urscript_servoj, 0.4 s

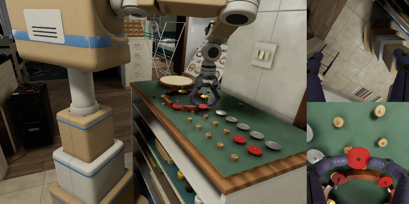R joints 75 88 -100 118 -68 -13 -6, 221 -483 956, 0 0 -100, -56 83 -1, 34, tips 0 -25 130, 0 26 130. L joints -10 147 23 125 -52 44 -111, 294 339 1244, 0 0 -100, 0 -100 0, 126, tips 0 75 146, 0 -74 147. Torso joints 642. Base. Camera -533 -633 1290, 81 43 -40, 47 -88 3
servoj([1.3105, 1.5310, -1.7477, 2.0644, -1.1794, -0.2200, -0.1038]) # right
rq_move(187) # right
set_thumb([0.000, -0.025, 0.130]) # right
set_index([0.000, 0.026, 0.130]) # right
servoj([-0.1766, 2.5594, 0.4018, 2.1869, -0.9161, 0.7729, -1.9419]) # left
rq_move(0) # left
set_thumb([0.000, 0.075, 0.146]) # left
set_index([0.000, -0.074, 0.147]) # left
set_torso([0.642])
set_base([0.000, 0.000, 0.0000])

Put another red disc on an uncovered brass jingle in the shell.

servoj([1.4044, 1.1252, -1.7957, 2.0901, -1.2706, -0.2476, 0.2336]) # right
rq_move(217) # right
set_thumb([0.000, -0.018, 0.127]) # right
set_index([0.000, 0.015, 0.126]) # right
servoj([-0.1726, 2.5577, 0.4017, 2.1895, -0.9170, 0.7741, -1.9415]) # left
set_base([0.000, 0.000, 0.0001])
